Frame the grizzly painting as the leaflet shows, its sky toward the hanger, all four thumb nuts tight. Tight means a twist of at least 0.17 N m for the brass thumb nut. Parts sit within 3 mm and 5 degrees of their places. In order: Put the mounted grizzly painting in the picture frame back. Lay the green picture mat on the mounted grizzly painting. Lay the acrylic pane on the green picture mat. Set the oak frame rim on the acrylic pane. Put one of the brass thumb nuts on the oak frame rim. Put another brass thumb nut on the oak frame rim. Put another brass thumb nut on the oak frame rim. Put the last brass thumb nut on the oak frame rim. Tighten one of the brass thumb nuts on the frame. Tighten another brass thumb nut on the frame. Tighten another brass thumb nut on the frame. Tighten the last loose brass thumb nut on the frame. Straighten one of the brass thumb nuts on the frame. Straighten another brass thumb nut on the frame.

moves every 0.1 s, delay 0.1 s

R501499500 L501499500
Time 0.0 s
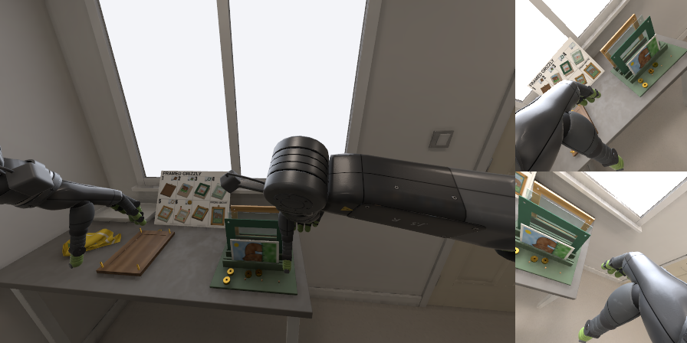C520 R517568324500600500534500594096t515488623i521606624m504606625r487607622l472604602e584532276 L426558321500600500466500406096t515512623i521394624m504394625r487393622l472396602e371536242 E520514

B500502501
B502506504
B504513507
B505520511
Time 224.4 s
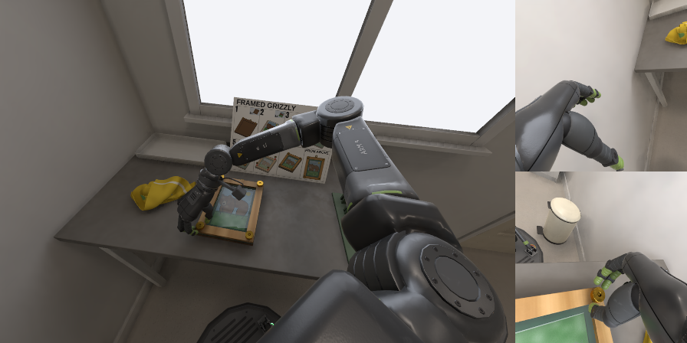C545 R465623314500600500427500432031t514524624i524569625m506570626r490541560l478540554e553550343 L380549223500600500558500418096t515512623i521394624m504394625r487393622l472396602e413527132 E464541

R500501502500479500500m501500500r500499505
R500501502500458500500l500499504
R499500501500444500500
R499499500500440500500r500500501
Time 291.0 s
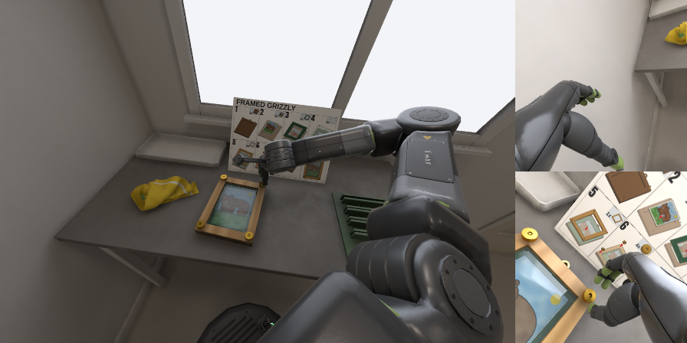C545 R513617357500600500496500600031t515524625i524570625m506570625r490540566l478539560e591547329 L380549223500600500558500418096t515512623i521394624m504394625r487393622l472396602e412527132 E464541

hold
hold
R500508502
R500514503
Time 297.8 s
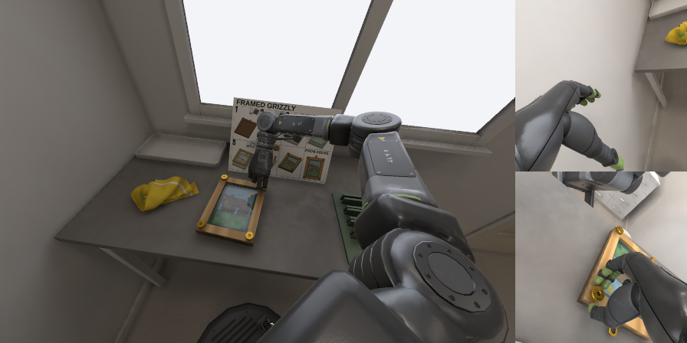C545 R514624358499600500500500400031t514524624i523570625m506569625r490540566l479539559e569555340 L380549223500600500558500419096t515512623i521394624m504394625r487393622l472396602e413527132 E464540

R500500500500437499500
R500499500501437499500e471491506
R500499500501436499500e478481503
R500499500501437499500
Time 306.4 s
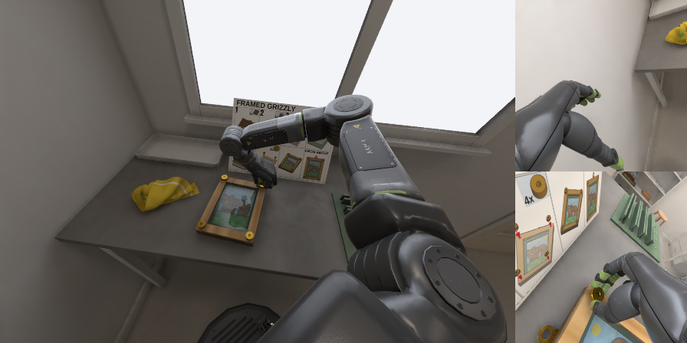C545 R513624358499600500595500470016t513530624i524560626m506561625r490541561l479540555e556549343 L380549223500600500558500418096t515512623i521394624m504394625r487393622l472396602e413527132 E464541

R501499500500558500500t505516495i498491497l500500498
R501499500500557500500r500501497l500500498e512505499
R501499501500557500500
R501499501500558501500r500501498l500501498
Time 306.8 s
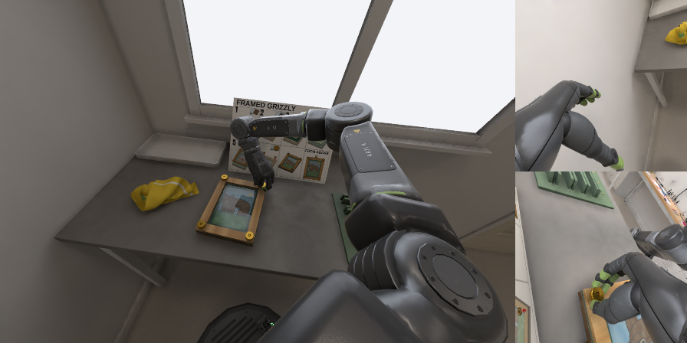C545 R514624357500600500544500410016t513530624i525560626m506561625r490541558l479540553e561552342 L380549223500600500558500418096t515512623i521394624m504394625r487393622l472396602e413527132 E464541

R502499501500558501500
R502499500500557501500
R502499500500557500500t505516496r499501499l500501499
R501499500500558500500e547498481
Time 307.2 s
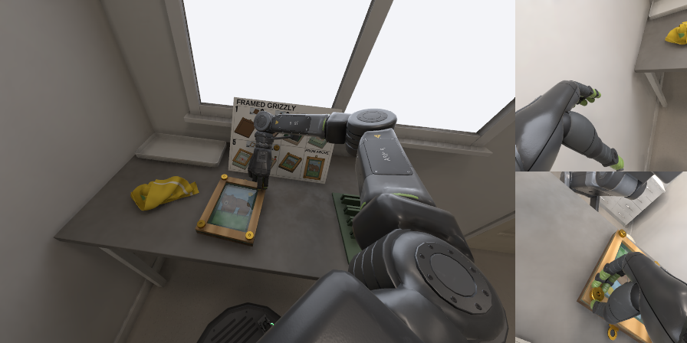C545 R513624357500600500466500406016t513530624i525560626m506561625r490542557l478541551e576554338 L380549223500600500558500418096t515512623i521394624m504394625r487393622l472396602e413527132 E464541

R501499500501559500500
R502499500501558501500
R501499500501545501500
R501499500500525501500
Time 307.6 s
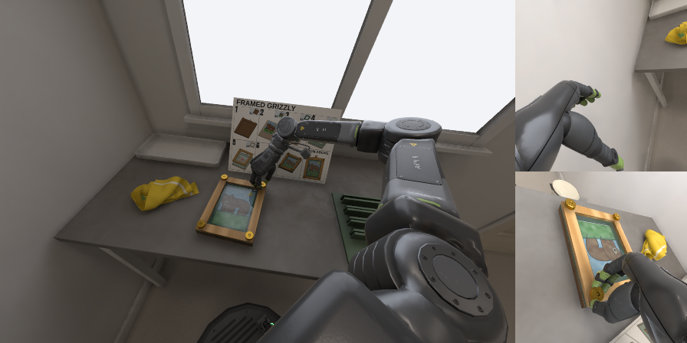C545 R513624358500600499410500456016t514531624i525561626m506562625r490542556l478542551e593554329 L380549223500600500558500418096t515512623i521394624m504394625r487393622l472396602e412527132 E464540

R500499500501507501500
Rt506515495i497489496r500501500
hold
hold
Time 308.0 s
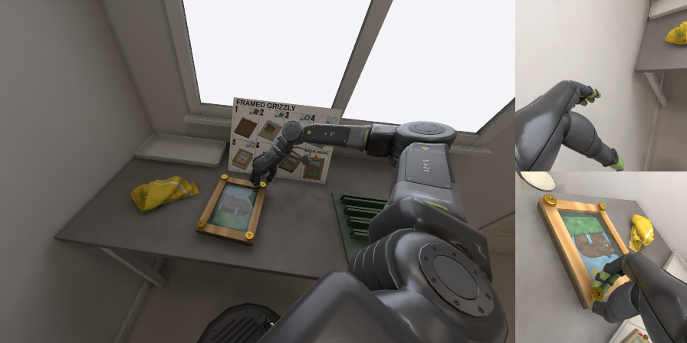C545 R514624358499600500407499462016t515530624i524561626m506561625r490543556l478542551e594554327 L380549223500600500558500418096t515512623i521394624m504394625r487393622l472396602e412527132 E464541

hold
R501499499
hold
hold
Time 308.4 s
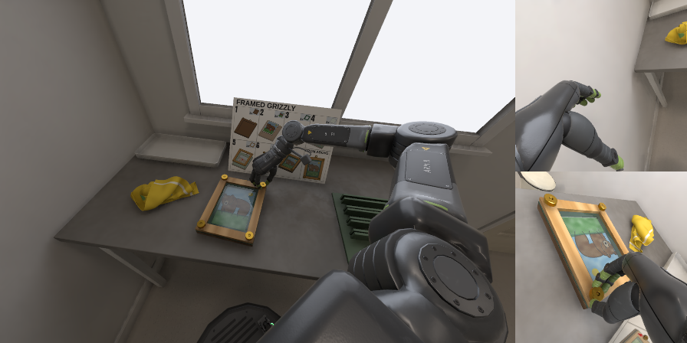C545 R514624357499600500408499462017t515530624i525562626m506562625r490543556l478542551e595554327 L380549223500600500558500418096t515512623i521394624m504394625r487393622l472396602e412527132 E464541

hold
Rt502508498i499494498m500496499
Rt499500500i500499500m500499500
Rt500499500i500501500m500501500
Rt500499500i500502500m500502500
R500499500t501498500i499502500m500502500
Rt501497500i500503500m500502500
Rt500495500i500507500m500506500r500498503l500499503
Rr500497504
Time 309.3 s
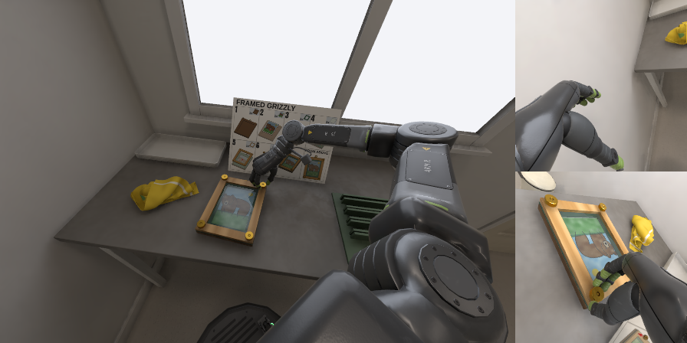C545 R514624357499600500408499462026t515525625i524566626m506566626r490542557l478541551e595554327 L380549223500600500558500418096t515512623i521394624m504394625r487393622l472396602e412527132 E464541

Rt500498500r500497504l501498506
Rr500499505l501499503
Ri499500500r500500504
Rr500501503l500500502
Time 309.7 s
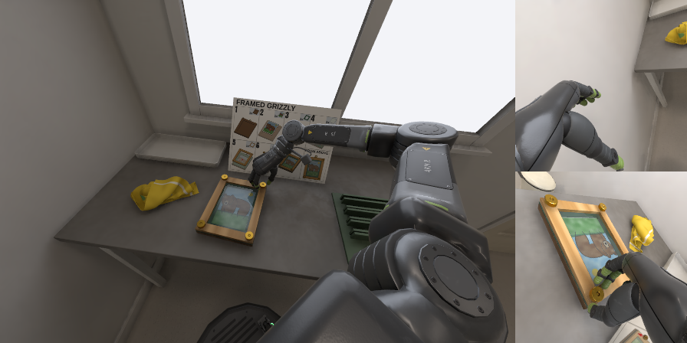C545 R514624357499600500408499462032t515523625i524571626m506570626r490540563l479540556e595554327 L380549223500600500558500418096t515512623i521394624m504394625r487393622l472396602e412527132 E464541

R500500500500487500500r500500502
R500500500500464499500r500500502
R500500500500446499500l500500502e457498526
R499500500500438500500
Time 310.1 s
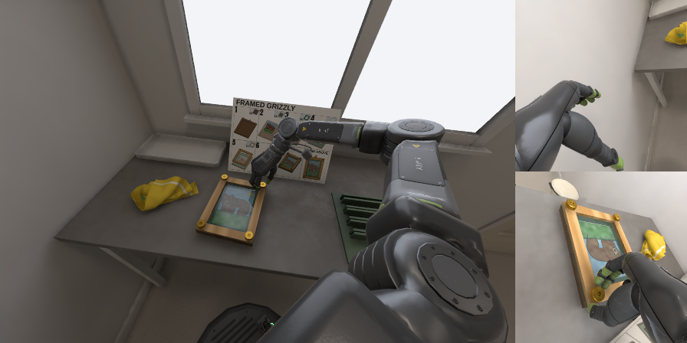C545 R514624357500600500431500428032t515523625i523570626m506570626r490540565l478539558e586554333 L380549223500600500558500418096t515512623i521394624m504394625r487393622l472396602e412527132 E464541

R499499500500437500500
R500500500500437499500l501500501
R500499500500437499500e454496514
R500499500500438499500
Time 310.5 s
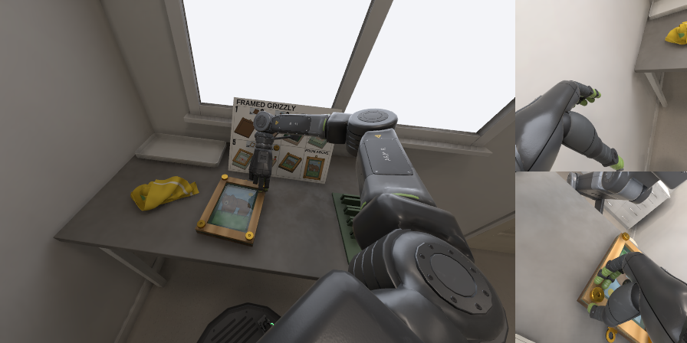C545 R514624357499600500511500401032t515523625i523570626m506570626r490540566l479539560e567553340 L380549223500600500558500418096t515512623i521394624m504394625r487393622l472396602e413527132 E464541

R500499500501438499500
R500500500501437499500
R501500500501437499500e484489502
R501499501501437499500
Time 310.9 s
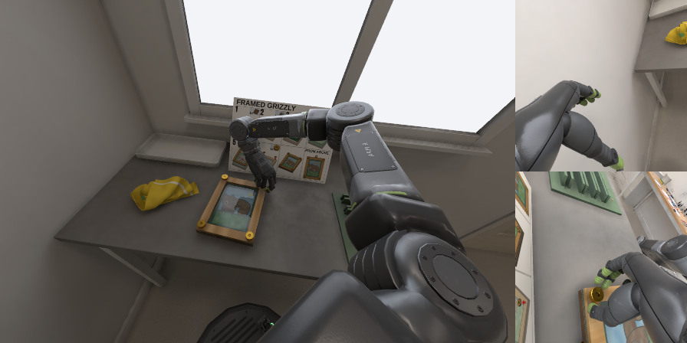C545 R514624357499600500583501445032t515523625i523570626m506570626r490540566l479539560e558551342 L380549223500600500558500418096t515512623i521394624m504394625r487393622l472396602e413527132 E464541

R501499501501438500500
R500499500500437500500
R501500500500438499500e515490497
R500499500501438500500
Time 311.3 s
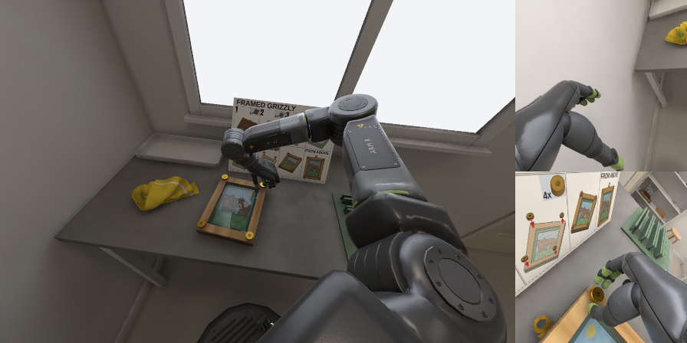C545 R514624357499600500596501529032t515523625i523570626m506570626r490540566l479539560e561546342 L380549223500600500558500418096t515512623i521394624m504394625r487393622l472396602e413527132 E464540

R500500500501447500500
R500499500501461500500
R500500500500478500500t500506500i500492500m500494500
R500499500500491500500
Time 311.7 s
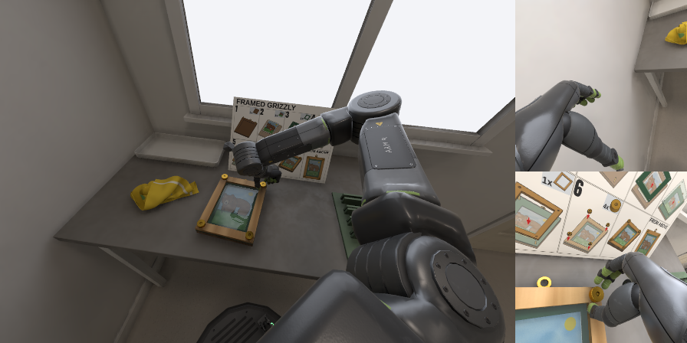C545 R514623357499600500564500577029t515525625i523569626m506569626r490540566l479539560e569544339 L380548223500600500558500418096t515512623i521394624m504394625r487393622l472396602e412527132 E464541

Rt500505500i500492499m500494500
R500500501500500500500t500505500m500494500
Rt500505500i500497499m500494500
Rt500500499m500494499
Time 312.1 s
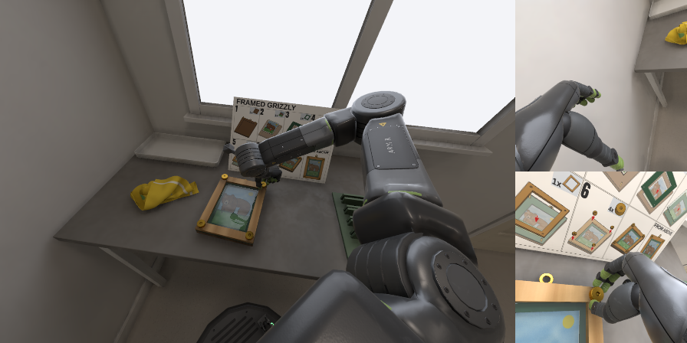C545 R514623357499600500563500578018t515529625i524563626m506562626r490540566l479539560e570544339 L380548223500600500558500418096t515512623i521394624m504394625r487393622l472396602e413527132 E464541

R500500500500512500500t500506498i499495499m500498498l500500499e490498503
R500500500500534500500t501511497i499493498m500496497r500500497l500500497
R500500500500551500500t501513497
R500499500499557500500r500500497l501500497
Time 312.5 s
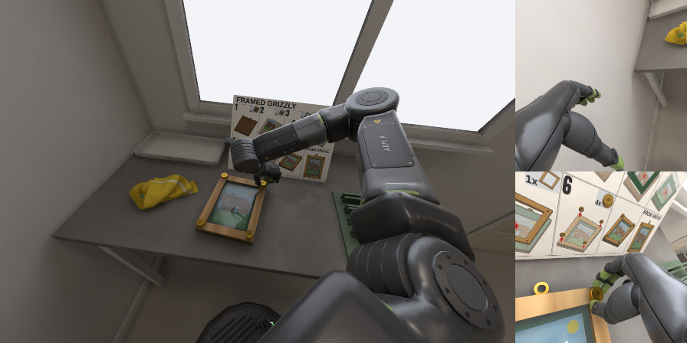C545 R514622357499600500588500548017t514530624i524562626m506561625r490540563l479539557e564544341 L380547223500600500558500418096t515512623i521394624m504394625r487393622l472396602e413526132 E464541

R500499501499558500500t503513496i499493498m500495498r500500497l501501498e478508504
R501499501499558500500t504514496i499492498m500494498l501501498
R501499501500557500500t504515496r500500497l500500498
R501500500500558500500i498492497l500500498
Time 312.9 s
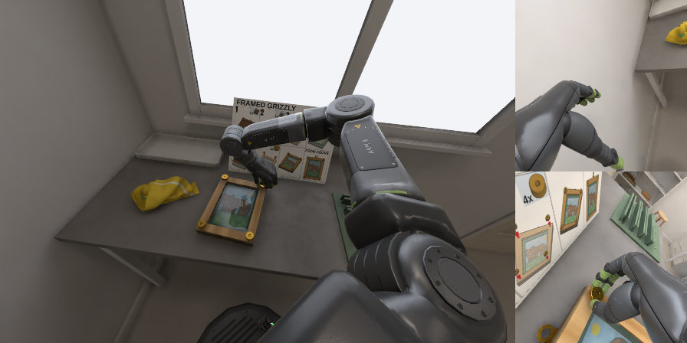C545 R514624357499600500595501469016t514530624i524562626m506561625r490540560l479540555e557550343 L380549223500600500558500419096t515512623i521394624m504394625r487393622l472396602e413527132 E464540

R501499501499558500500r500501497l500500498e505508500
R502499501499558500500
R502499500500557500500r500501498l500501498
R502499500500558501500
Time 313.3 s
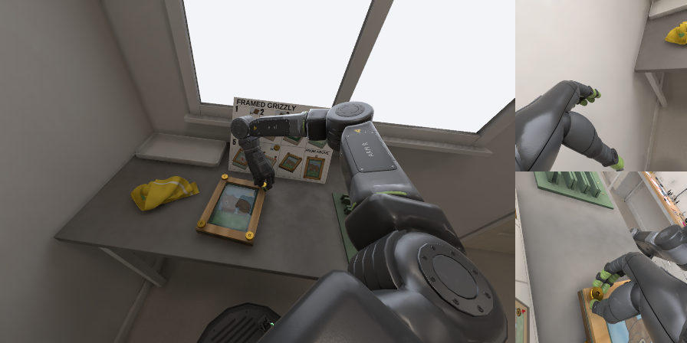C545 R514624357500600500544500410016t514530624i524562625m506561625r490541558l479541552e561553342 L380549223500600500558500418096t515512623i521394624m504394625r487393622l472396602e413527132 E464541

R502499500500558501500
R502499500500558501500t504515496r500501499l500501499e541500488
R502499500500558500500
R502499500500558500500
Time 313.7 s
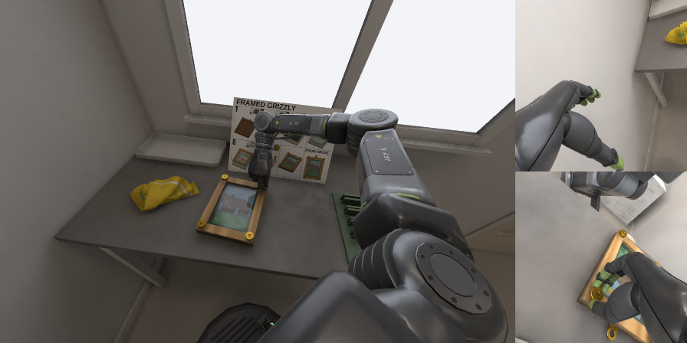C545 R514624357500600500465500406016t514530624i524562625m506561625r490542556l478542551e576553337 L380549223500600500558500418096t515512623i521394624m504394625r487393622l472396602e413527132 E464541

R502499500500558501500r499502499
R502499500500558501500
R501499499500546501500
R501499499500525501500
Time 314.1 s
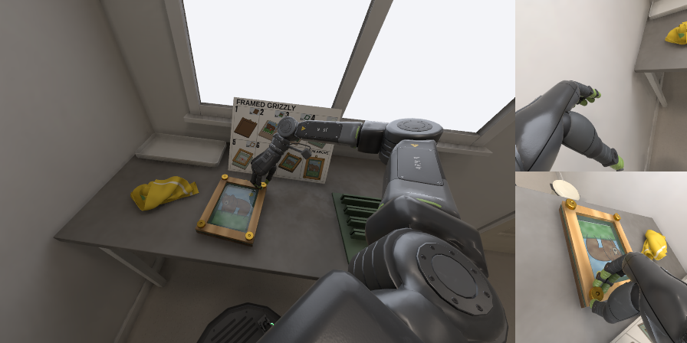C545 R514624357500600499410500456016t515531624i524562625m506561625r490543556l478542551e593554328 L380549223500600500558500418096t515512623i521394624m504394625r487393622l472396602e412527132 E464541

hold
R499499500
Rt504510497i499493498m500496498
hold
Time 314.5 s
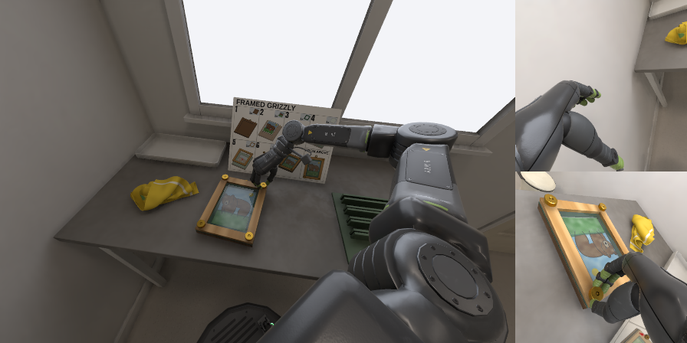C545 R514624357500600499407499462016t515530624i524562626m506561625r490543556l478542551e595554327 L380549223500600500558500418096t515512623i521394624m504394625r487393622l472396602e412527132 E464541

Rt503511497
hold
hold
R499499499
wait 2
Rt501506498i499497499m500498499
Rt500501500i500501500m500500501
Rt500499500m500501500
Rt500499500i500502500m500502500
Rt501499500i500502500m500503500
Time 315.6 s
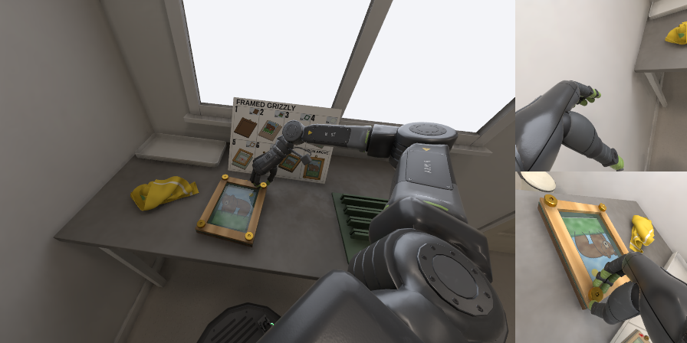C545 R514624357499600500407499462020t515527625i524564626m506562625r490543556l478542551e595554327 L380549223500600500558500418096t515512623i521394624m504394625r487393622l472396602e412527132 E464541

Rt501498500i500503500m500503500
Rt501495500i500506500m500507500r500498504l500498503
Rt500495500i500505500l500499503
Rt499498500i500503500r500498507l501498505
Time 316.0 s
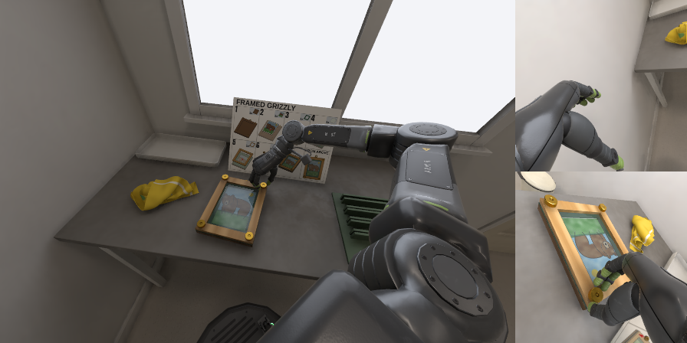C545 R514624357499600500407499462031t516523625i524569626m506568625r490541559l478541553e595554327 L380549223500600500558500418096t515512623i521394624m504394625r487393622l472396602e412527132 E464541

Rt499501500r500500504l501500503
R500500500501487500500r500500504l500500503
R501500500501464500500l500500502e473496518
R500500500500446500500r500500502
